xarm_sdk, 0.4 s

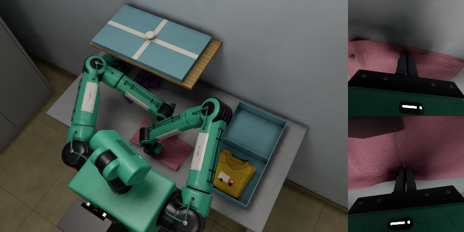R 331 113 14, 6 0 -100, -4 -100 0, 4. L 446 110 14, -7 0 -100, -4 -100 0, 3. Base. Camera -96 -393 1452, 39 32 -86, 52 -85 -8
right.set_servo_cartesian([330.6, 113.0, 14.0, -179.8, -3.4, -2.3])
right.set_gripper_position(31)
left.set_servo_cartesian([446.3, 109.6, 14.4, -179.9, 3.9, -2.2])
left.set_gripper_position(27)
base.move(0.0, 0.0, 0.0)

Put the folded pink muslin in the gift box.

right.set_servo_cartesian([330.8, 112.8, 29.0, -179.9, -3.3, -2.3])
right.set_gripper_position(0)
left.set_servo_cartesian([446.0, 110.6, 29.2, -179.9, 4.0, -2.2])
left.set_gripper_position(0)
base.move(0.0, 0.1, 0.0)
